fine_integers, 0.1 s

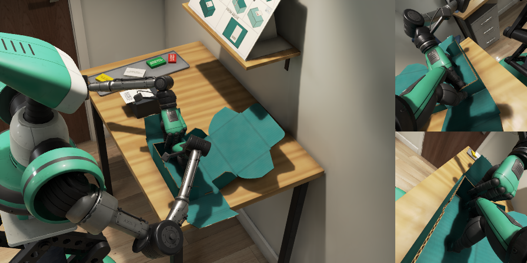R 469 16 14, 1 0 -100, 3 100 0, 68, tips 16 -10 123, 15 102 125, 6 44 74, -10 40 66, -21 39 59. L 461 102 53, -9 0 -100, 2 100 0, 0, tips 17 -38 124, 25 -50 125, 6 -51 126, -10 -42 56, -22 -42 51. Base. Camera -45 -1075 1255, 35 66 -66, 89 -45 2
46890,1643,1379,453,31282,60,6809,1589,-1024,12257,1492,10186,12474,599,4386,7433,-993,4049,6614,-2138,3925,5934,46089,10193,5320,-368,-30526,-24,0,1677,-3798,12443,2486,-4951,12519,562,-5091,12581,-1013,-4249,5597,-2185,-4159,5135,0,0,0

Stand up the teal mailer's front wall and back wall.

46755,770,2344,461,31406,-320,6108,1891,-863,12203,1769,9087,12752,600,4395,7434,-983,4059,6542,-2117,3907,5905,46530,10241,5093,-320,-30577,-35,18,1483,-6598,11143,2063,-3860,12026,487,-3585,11671,-1061,-4205,5633,-2119,-4075,5215,-2,-8,-3
